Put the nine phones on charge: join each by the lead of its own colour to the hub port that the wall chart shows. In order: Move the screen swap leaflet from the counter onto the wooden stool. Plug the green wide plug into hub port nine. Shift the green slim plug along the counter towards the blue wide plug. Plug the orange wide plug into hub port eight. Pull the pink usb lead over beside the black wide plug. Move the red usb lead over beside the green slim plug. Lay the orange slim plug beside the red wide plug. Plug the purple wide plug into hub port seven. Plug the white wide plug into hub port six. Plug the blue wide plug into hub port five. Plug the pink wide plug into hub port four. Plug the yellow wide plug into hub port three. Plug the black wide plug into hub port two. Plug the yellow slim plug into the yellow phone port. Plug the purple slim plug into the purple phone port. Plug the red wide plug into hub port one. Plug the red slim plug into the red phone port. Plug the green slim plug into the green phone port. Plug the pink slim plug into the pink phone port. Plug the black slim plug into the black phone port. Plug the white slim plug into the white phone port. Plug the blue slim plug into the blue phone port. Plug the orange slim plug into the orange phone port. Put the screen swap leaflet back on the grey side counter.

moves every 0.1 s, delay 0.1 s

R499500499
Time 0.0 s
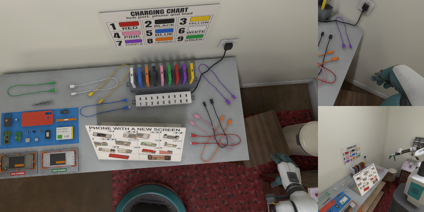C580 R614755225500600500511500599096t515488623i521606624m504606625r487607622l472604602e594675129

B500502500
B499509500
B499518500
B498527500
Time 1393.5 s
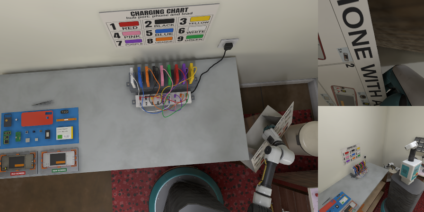C580 R660850267560571537426531560012t515531624i521558626m504558625r488559622l472560609e610795170

Rt500505500i500494500m500495500r500495500l500495500
Rt500505500i500494500m500495500r500499500l501500500
Rt500505500m500495500
Rt500503499m500499499r500499499l501499500
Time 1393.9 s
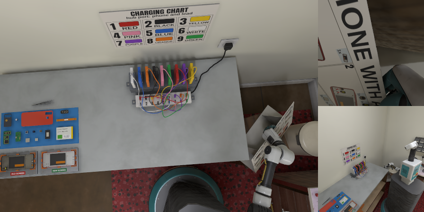C580 R660850267560571537426531560002t515536625i521552626m504553626r488556622l472557609e610795170

Rt501509497i500495498m500498498l500499500
Rt502516494i500491496m500496497r500497499
Rt502519492i499490495m500494497l500498499
Rt502519492m500493497
Rt502519493i499490496r500497499
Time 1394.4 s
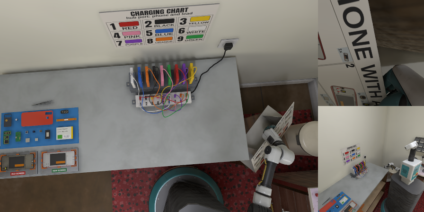C580 R660850267560571537426531560000t515538624i521550625m504553625r488556622l472557609e610795170

Rt502518493l501499500
hold
hold
hold
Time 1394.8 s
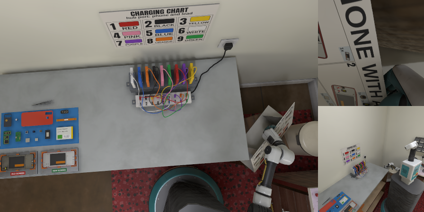C580 R660850267560571537426531560000t515538624i522550625m503553625r487555622l472557609e610795170

R504498496502501502500
R509495492504501504500
R514492488505500506500
R517490485507500508500
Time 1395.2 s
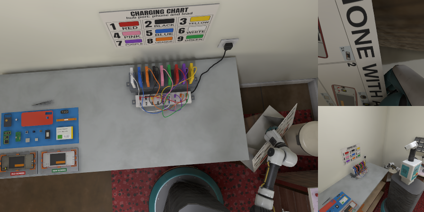C580 R663848265557572540425525562000t515538624i522550625m503553625r487555622l472557609e614796166

R521488482508500510500
R523487481509500511500
R525488480509500511500
R525487480509500511500
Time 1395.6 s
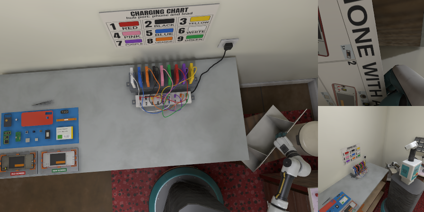C580 R671843258547574548423508564000t515538624i522550625m503552625r487555621l472556609e624795157

R523483482508500510500
R520476484507500508500i498489495
R514465491
R510455496
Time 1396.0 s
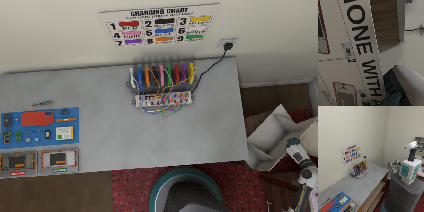C580 R680835251538574555423492564000t516538624i522550625m503552625r487554621l473556609e637790146

R507450499
R506450499
R505448499
R503447499501500501500
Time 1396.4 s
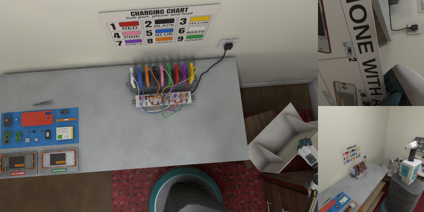C580 R683814250538574556423492564000t516538624i522551625m503552625r487554621l473556609e645784141

R501445500
R500444500
R499443500
R499444500
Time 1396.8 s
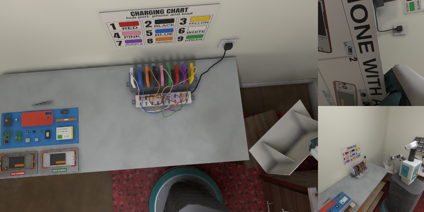C580 R684791250537574556423491564000t516538624i522551625m503552625r487554621l473556609e654776139

R499444500
R499444500
R499444500
R498444500
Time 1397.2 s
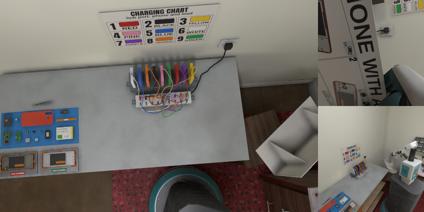C580 R684767250537574556423491564000t516538624i522551625m503552625r487554621l473556609e660767142

R498446499
R499450499
R499457500t500518494i498488495m501494497
R499466500
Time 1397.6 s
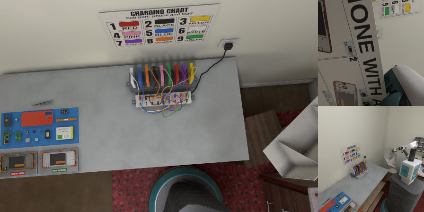C580 R684745250537574556423490564000t516538624i522551625m503552625r487554621l473556609e663760150

R499475500
R498482500
R498491499
hold
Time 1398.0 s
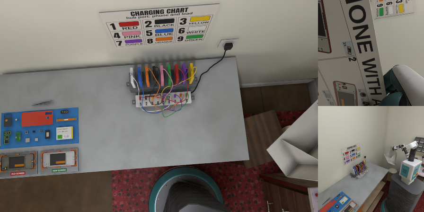C580 R684736250537574556423490564000t515539624i521551626m504552625r487554621l473556609e663756157

hold
hold
R498499500
B499502500
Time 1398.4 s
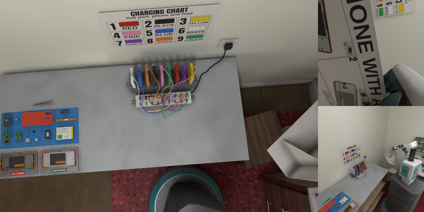C580 R684736250537574556423490564000t515539624i521551626m504552625r487554621l473556609e663755158

B497506499
B495511498
B494516498
B492521498
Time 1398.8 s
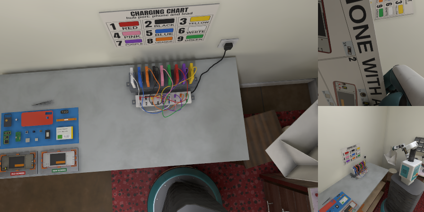C580 R681736249537574556424490564000t515539624i521551626m504552625r487554621l473556609e660755157

B490525497
B488528497
B486532496
B485536495
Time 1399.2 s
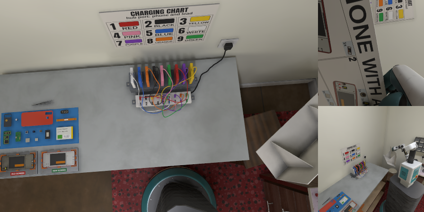C580 R668736247538574556424490565000t515539624i521551626m504552625r487554621l473556609e645755155

B484540495
B482543495
B481546494
B479549494
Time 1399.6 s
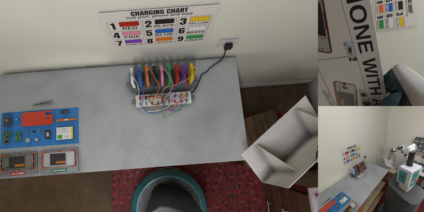C580 R652736244539574555425490566000t515539624i521551626m504552625r487554621l473556609e631755152

B478552494
B478554494
B477557493
B476558492
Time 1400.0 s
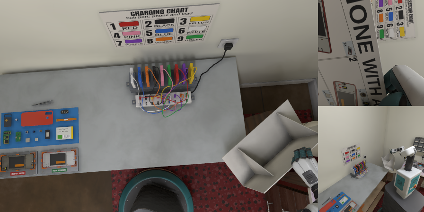C580 R629736239540574554427490567000t515539624i521551626m504552625r487554621l473556609e607755148

B476559492
B475560493
B475561493
B475561492
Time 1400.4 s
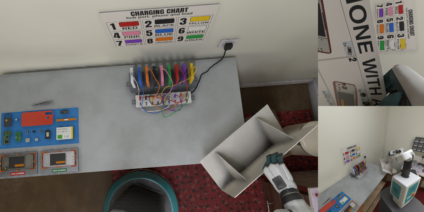C580 R603736235541574553428490569000t515539624i521551626m504552625r487554621l473556609e579755144

B475562492
B475561493
B475559493
B475559492
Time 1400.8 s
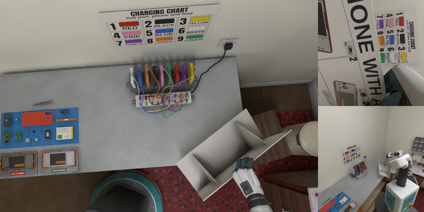C580 R576735231542574552430490570000t515539624i521551626m504552625r487554621l473556609e550755141

Rt500517493i499486494 B476559492
B477556493
B477554494
Ri495485493 B479551494
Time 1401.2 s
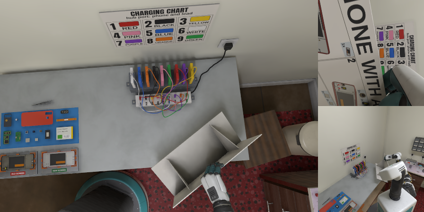C580 R549734226544573552431491572000t516538624i525550625m504552625r487554621l473556609e522755138

B480549494
Rt500520492i495489494r501497499 B481547494
B482544494
Ri497489495 B483540495
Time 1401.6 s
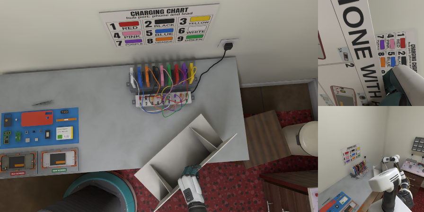C580 R526735225545574551433491573000t514538624i519550625m504552625r488555621l472556609e494755136

Ri501491497 B484537496
B486533496
Rt502518493i501489495r500499500 B488529496
B490525497
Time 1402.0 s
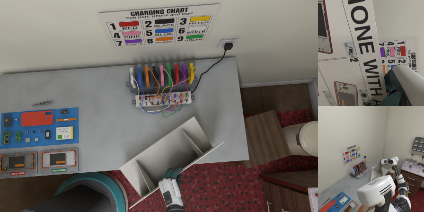C580 R511735223545574550434491574000t514538624i520551626m504552625r488554621l473556609e478755135

Ri499488495 B492521498
B493516498
B495511498
B497507499
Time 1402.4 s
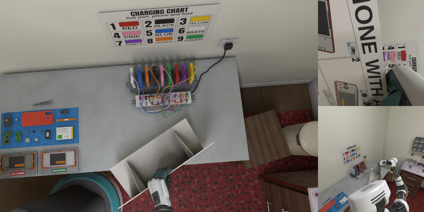C580 R504735223546574550434491575000t514538624i519551626m504552625r488554622l473556609e469755135

hold
hold
hold
hold
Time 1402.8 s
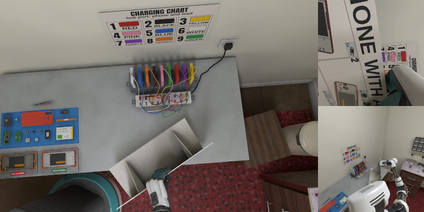C580 R504736223546574550434491575000t514538624i519551625m504552625r488554622l473556609e469755135

hold
hold
hold
hold
